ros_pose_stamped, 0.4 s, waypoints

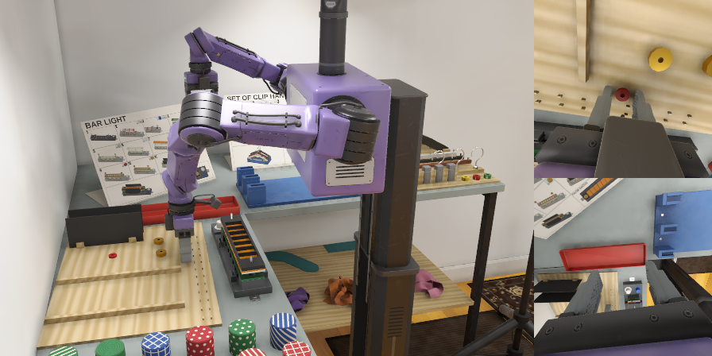R 348 -418 1131, 0 -1 -100, -98 -21 0, 66. L 418 -35 845, 0 0 -100, 6 -100 -1, 34. Base. Camera 378 1251 1540, -13 -93 -36, -99 14 -1
right_pose: {position: {x: 0.3482, y: -0.4184, z: 1.1307}, orientation: {x: 0.777, y: -0.630, z: 0.003, w: 0.001}}
right_gripper: {position: 0.0660}
left_pose: {position: {x: 0.4183, y: -0.0352, z: 0.8450}, orientation: {x: -1.000, y: -0.028, z: 0.002, w: 0.003}}
left_gripper: {position: 0.0340}
base: {forward: 0.0000, left: 0.0000, turn_left: 0.000}

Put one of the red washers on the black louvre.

right_pose: {position: {x: 0.3480, y: -0.4180, z: 1.1309}, orientation: {x: 0.777, y: -0.630, z: 0.003, w: 0.001}}
left_pose: {position: {x: 0.4182, y: -0.0350, z: 0.8417}, orientation: {x: -1.000, y: -0.021, z: -0.001, w: 0.001}}
base: {forward: 0.0000, left: 0.0000, turn_left: 0.001}
